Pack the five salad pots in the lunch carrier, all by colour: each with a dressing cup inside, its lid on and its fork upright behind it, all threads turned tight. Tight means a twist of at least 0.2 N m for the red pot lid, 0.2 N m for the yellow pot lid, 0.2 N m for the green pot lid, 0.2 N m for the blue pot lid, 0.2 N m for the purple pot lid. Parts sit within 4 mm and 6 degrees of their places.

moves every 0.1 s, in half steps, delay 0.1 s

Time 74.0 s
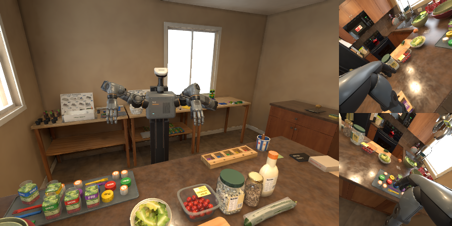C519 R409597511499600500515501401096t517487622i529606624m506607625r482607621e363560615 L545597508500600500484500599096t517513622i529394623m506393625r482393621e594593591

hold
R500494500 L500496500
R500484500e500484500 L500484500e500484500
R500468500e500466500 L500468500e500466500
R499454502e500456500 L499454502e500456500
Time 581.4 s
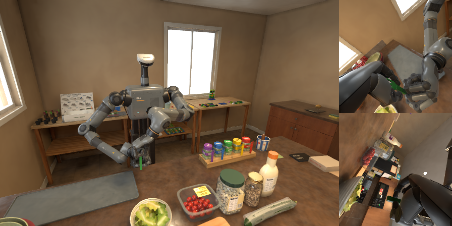C519 R466630428506500400595470505002t517532607i525555609m506545564r486543557e361617508 L467617428500600500595500530005t517471624i524442626m506456575r487460566e530585510

Lt500495500i500507500
Lt500497499i500503499
Lt501494498i500507497m500500498r500500498
Lt501492497i499508496m500500497r500500497
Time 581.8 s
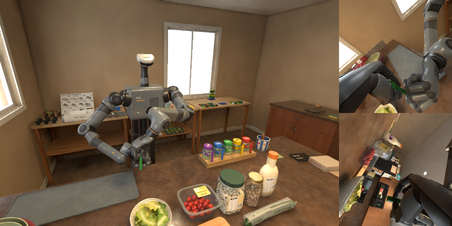C519 R466630428506500400595470505001t517532607i525555609m506545564r486543557e361617509 L467617428500600500595500530002t517469624i524445626m506456575r487460566e530585510

Lt501491498i499510497
Lm500500497r500500497
Lm500500497r500500497
Li499509496m500500497
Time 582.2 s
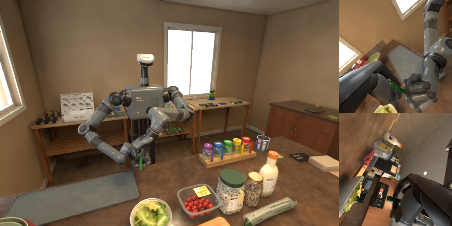C519 R466630428506500400595470505001t517532607i525555609m506545564r486543557e361617509 L467617428500600500595500530001t516468624i524445626m506456571r487460562e530585510

Lm500500497r500500497
hold
Lt502491498m500500497r500499497
Rt501502500i500497499 Lt503487496i499513495m500500497
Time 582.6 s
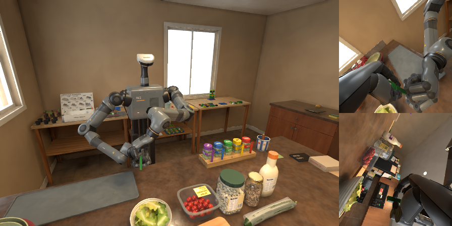C519 R466630428505500400595470505001t517532607i525555609m506545564r486543557e361617509 L467617428500600500595500530001t516468624i524445625m506456568r487459559e530585510

Rt500501500i500499500 Lt503484495i499517493m500500497
Rt500499500i500501500 Lr500499499
Rt500498500i500502500 Lt503484495m500499498r500499499
Rt500497500i500502499 Lr500499499
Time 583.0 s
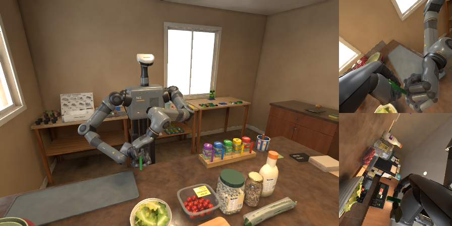C519 R466630428506500400595470505003t517531607i525557610m506545564r486543557e361617509 L467617428500600500595500530000t515467623i524446625m506456564r487458557e530585510

Rt500497500i500503499
Rt500492501i501511499m500499504r500499503
Rt500493500i501513499m500500506r500498506
Rt501496500i501508500m500500506r500498507
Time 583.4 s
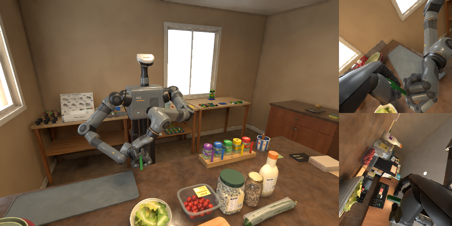C519 R466630428506500400595470505012t517526608i526564609m506544566r487542559e361617509 L467617428500600500595500530000t515467623i524446625m506455563r486457557e530585510

Ri500502500m500500506r500499505
R501500503m500499505r500500504
R500500506i500499500
R500500517r500500502 Lt506484495i499517492
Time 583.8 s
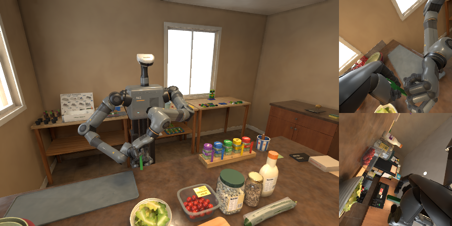C519 R466630429506500400595470505016t518524608i526569609m506544574r487541566e360617509 L467617428500600500595500530000t515467623i524446625m506455563r486457557e530585510

R499500530
R499500545
R498500558
R481496546510506502500 L516498509
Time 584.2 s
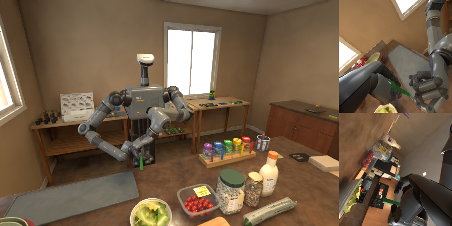C519 R465630436506501400595470505016t518524608i526569609m506543575r487541567e359618512 L467617428500600500595500530000t516467623i524446625m506455563r486457557e530585510

R453490515527518502500 L544498520500498500500
R434484492542530502500 L570498531500496500500
R428484486552536500500e500514548 L582498538500496500500e573516538
R427486483557538497500 L586498539500496500500
